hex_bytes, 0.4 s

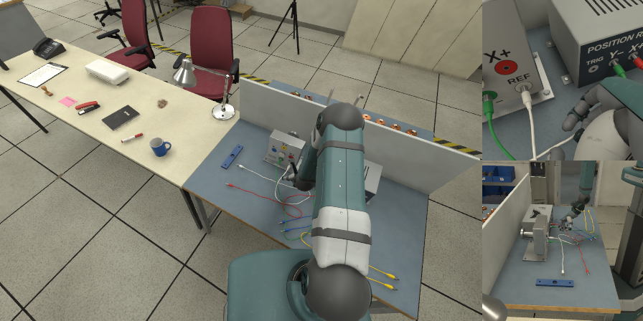R 227 908 558, -52 74 42, 85 42 31, 13, tips 17 27 106, 17 67 108, 6 44 74. Base. Camera 1010, 0 81 59, 100 0 0

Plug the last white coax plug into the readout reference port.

9B7598C3B89B63F2CDDC1800800800800800800800800800800800800
